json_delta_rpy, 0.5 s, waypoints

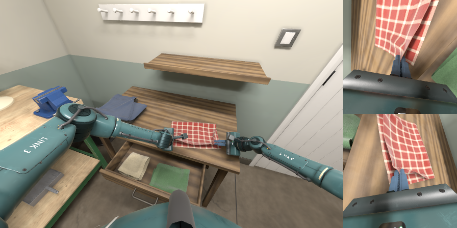R 567 -225 794, 50 60 -62, 80 -6 59, 2. L 578 27 799, 64 -13 -75, -76 2 -65, 2. Base. Head 3 40. Camera 114 4 1374, 76 4 -64, 5 -100 0

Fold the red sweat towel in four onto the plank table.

{"right": {"position": {"x": -14.2, "y": 0.6, "z": -7.5}, "rotation": {"roll": -1.4, "pitch": -0.6, "yaw": 2.1}, "grip": 0.00}, "left": {"position": {"x": -13.3, "y": 0.6, "z": -9.6}, "rotation": {"roll": 0.0, "pitch": 0.5, "yaw": 0.0}, "grip": 0.00}, "base": {"forward": 0.2, "left": -0.1, "turn_left": 0.0}}
